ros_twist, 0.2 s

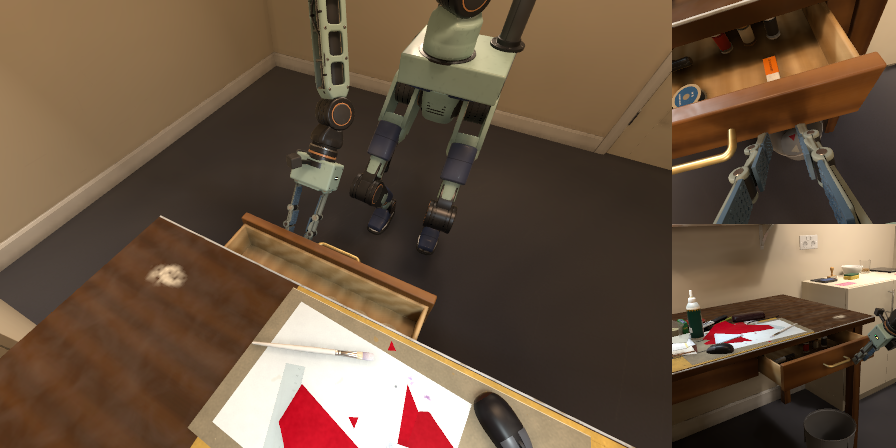R 609 -128 28, 64 0 -77, 0 -100 0, 35. Camera 974 160 638, -55 -29 -78, -47 89 0

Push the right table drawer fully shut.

twist: {linear: {x: 0.095, y: -0.001, z: -0.003}, angular: {x: -0.03, y: -0.10, z: 0.01}}
gripper: {position: 0.035}
